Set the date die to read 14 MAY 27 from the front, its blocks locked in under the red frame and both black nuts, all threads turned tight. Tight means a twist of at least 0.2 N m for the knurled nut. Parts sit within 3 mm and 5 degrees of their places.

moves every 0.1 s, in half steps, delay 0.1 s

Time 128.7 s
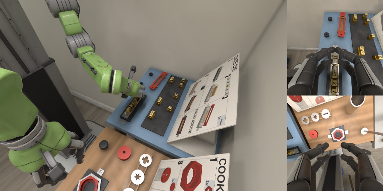C547 R454597277505600501436504423030t518477647i518522646m482522646r482477647e387558313 L495623371530573561590500456000t518506646i518493646m482487647r482513647e430577395

L498518504
L498518502
L498516500
L498512500
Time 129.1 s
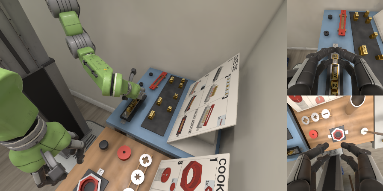C547 R454597277505600501436504423030t518477647i518522646m482522646r482477647e387558313 L495627372530573561590500456000t518506646i518493646m482487647r482513647e430577395

L498512500
L498512502
L498512502
L498510502
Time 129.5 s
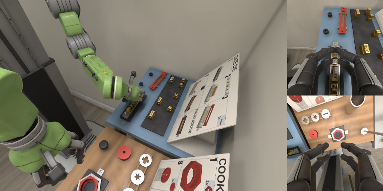C547 R454597277505600501436504423030t518477647i518522646m482522646r482477647e387558313 L495630372530573561590500456000t518506646i518493646m482487647r482513647e430578395

hold
hold
hold
Lt500500499i500501499m500504498r500496498
L498500500500502502500t500510501i500492501m500496500r500504500
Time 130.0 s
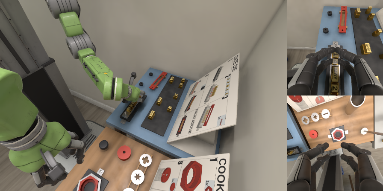C547 R454597277505600501436504423030t518477647i518522646m482522646r482477647e387558313 L495631372530573561590500456000t518506646i518493646m482487647r482514647e430578395

Lt500520501i500481501m500486500r500513500
L500500502500500498500t500521501i500479501m500483500r500515500
L500496502500498498500t500514500r500512500
L498492502
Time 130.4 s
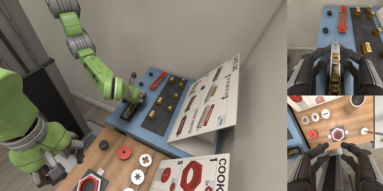C547 R454597277505600501436504423030t518477647i518522646m482522646r482477647e387558313 L495631372531573561589500455036t518527647i518475647m482474647r482526647e430578395

L498478500i500497500
L498464500
L498452502
L498452502e500498500
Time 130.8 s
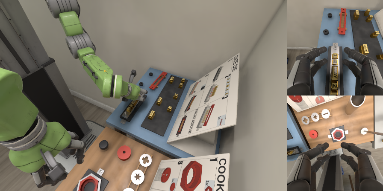C547 R454597277505600501436504423030t518477647i518522646m482522646r482477647e387558313 L495625372530573561590500456044t518530647i518470647m482470647r482530647e430577395

L500468502e502500498
Le502500498
hold
hold
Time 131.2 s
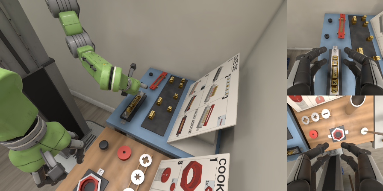C547 R454597277505600501436504423030t518477647i518522646m482522646r482477647e387558313 L495620372530573561590500456044t518530647i518470647m482470647r482530647e430577395

hold
B492505500
B479513501
B467520501
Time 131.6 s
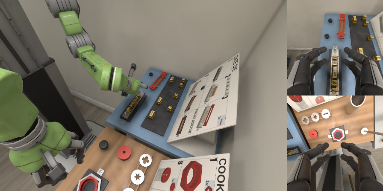C547 R454597278505600501436504423030t518477647i518522646m482522646r482477647e385558317 L495620373530573562590500456044t518530647i518470647m482470647r482530647e428577399

B461523501
B461523501
L496498504 B470518501
B484510500
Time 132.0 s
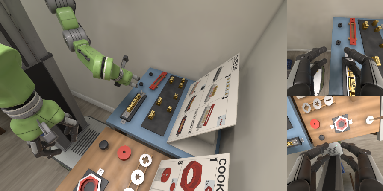C547 R442596297506600500436504423030t518477647i518522646m482522646r482477647e375558332 L483619392530573561590499456044t518530647i518470647m482470647r482530647e418577415

hold
hold
hold
hold
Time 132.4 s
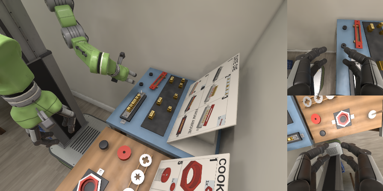C547 R443597296505600501436504423030t518477647i518522646m482522646r482477647e375558333 L483620391530573561590500456044t518530647i518470647m482470647r482530647e418577415

hold
hold
hold
hold
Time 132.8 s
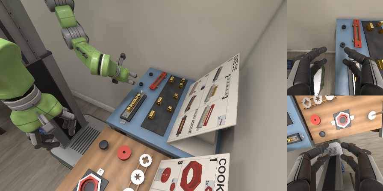C547 R441596298506600500436504423030t518477647i518522646m482522646r482477647e374558333 L482620393530573561590500456044t518530647i518470647m482470647r482530647e417577416

hold
L516500501496482502500
L529500510492462503500
L537498517486444503500
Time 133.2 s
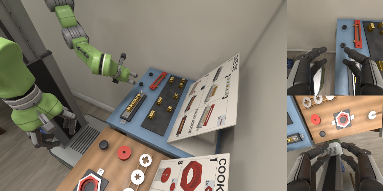C547 R442597297505600501436504423030t518477647i518522646m482522646r482477647e375558333 L485620393524575562594500465044t518530647i518470647m482470647r482530647e422575412

L540498523482434503500
L544498525482430499500
L546498523482428497500
L544498521482428495500
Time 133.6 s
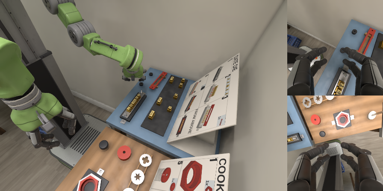C547 R442596297506600501436504423030t518477647i518522646m482522646r482477647e375558333 L493621397493582557599499514044t518530647i518470647m482470647r482530647e438565407

L542498523483428493500
L540498525483428491500
L540498525485428487500
L540498525487428485500
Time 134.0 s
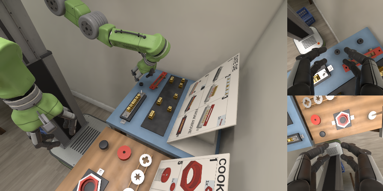C547 R442597297505600501436504423030t518477647i518522646m482522646r482477647e374558333 L502621401471589535577500564044t518530647i518470647m482470647r482530647e450557410

L538498523489428485500
L538498523491430483500
L536498524493430482500
L536498522495428480500
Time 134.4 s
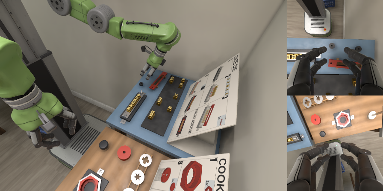C547 R442597298505600501436504423030t518477647i518522646m482522646r482477647e374558333 L511621406469594512533499594044t518530647i518470647m482470647r482530647e456554417

L536500522499428480500
L534500522501428482500
L534502522503428482500
L533506520505428482500
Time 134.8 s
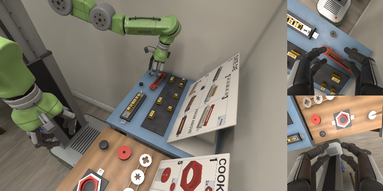C547 R442597298505600501436504423030t518477647i518522646m482522646r482477647e374558333 L519621410480598496478499598044t518530647i518470647m482470647r482530647e455554422

L531510516509430481500
L525518512511432483500
L517524509509438485500
L508524505509452489500
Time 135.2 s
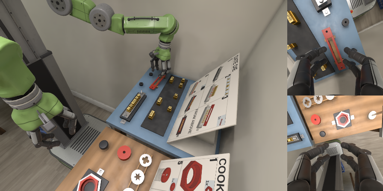C547 R442597298505600501436504423030t518477647i518522646m482522646r482477647e374558333 L526625413494600496432499573044t518530647i518470647m482470647r482530647e453557423

L502524502508464493500
L498524500506476496500
L498522500504484496500
L498514500
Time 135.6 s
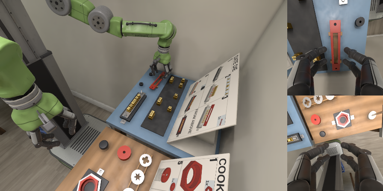C547 R442597297505600501436504423030t518477647i518522646m482522646r482477647e374558333 L527630414499600500416499554044t518530647i518470647m482470647r482530647e452558422

hold
hold
hold
hold
L494510502
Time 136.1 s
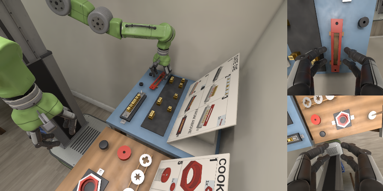C547 R442597298505600501436504423030t518477647i518522646m482522646r482477647e374558333 L528632414500600500415500553044t518530647i518470647m482470647r482530647e451559422

L492522503
L494528502
L496526502
L498522500
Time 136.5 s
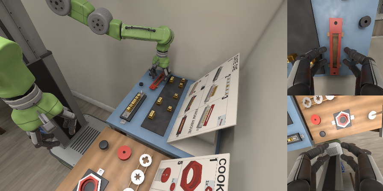C547 R442597297505600501436504423030t518477647i518522646m482522646r482477647e374558333 L527637414500600500415500553044t518530647i518470647m482470647r482530647e451560422

L498516500
L498506500
hold
L498498500
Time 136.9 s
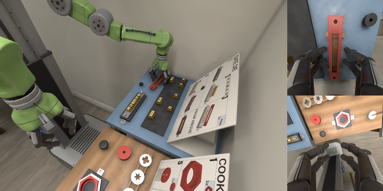C547 R442597297505600501436504423030t518477647i518522646m482522646r482477647e374558333 L527640414500600500415500553044t518530647i518470647m482470647r482530647e452561422

hold
Lt500497500i500503500m500503500r500497500
Lt500494500i500505500m500505500r500494500
Li500505500m500505500
Lt500494500i500505500m500505500r500494500
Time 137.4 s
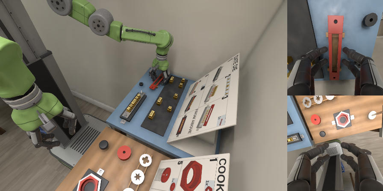C547 R442597298505600501436504423030t518477647i518522646m482522646r482477647e374558333 L527640414500600500415500553035t518525647i518474647m482474647r482525647e452561422

Lt500494500i500505500m500505500r500494500
Lt500494500i500505500m500505500r500494500
Lt500498499i500502499m500501499r500498499
Lt500492497i500512496m500511496r500489496
L498500500t500486494i500522492m500521492r500479492
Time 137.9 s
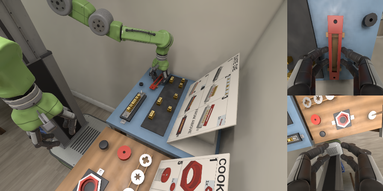C547 R442597298505600501436504423030t518477647i518522646m482522646r482477647e374558333 L527640414500600500415500553028t518521647i518477647m482477646r482521647e452561422

Lt500481492i500528488m500527489r500473488
Li500527489r500474489
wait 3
L498492500
L498468500
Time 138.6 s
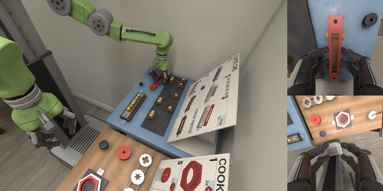C547 R442597298505600501436504423030t518477647i518522646m482522646r482477647e374558333 L527639414500600500415500553026t518520646i518478646m482478646r482520646e452561422

L496442494500498500500
L480428475
L462430451500496500500
L447456428
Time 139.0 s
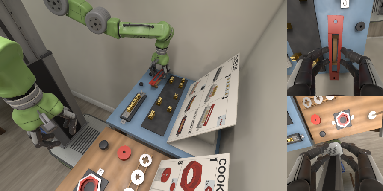C547 R442597298505600501436504423030t518477647i518522646m482522646r482477647e374558333 L523626409501600500414500551026t518520646i518478646m482478646r482520646e446558421

L438482412500496502500
L433496405498494502500
L435500404
L433500405498496502500
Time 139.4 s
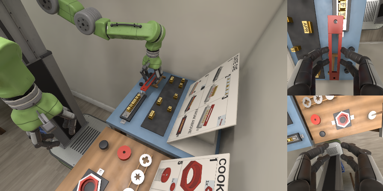C547 R442597297505600501436504423030t518477647i518522646m482522646r482477647e375558333 L510624390501600500412501548026t518520646i518478646m482478646r482520646e437558416

L433500407500496502500
L436500412500496502500
L440500420498496500500
L453500435498496500500
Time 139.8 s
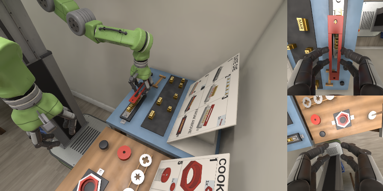C547 R442597297505600501436504423030t518477647i518522646m482522646r482477647e375558333 L497624371501600501411500546026t518520646i518478646m482478646r482520646e431558412

L465506452
L478510470e499508490
L487514483
L493508492
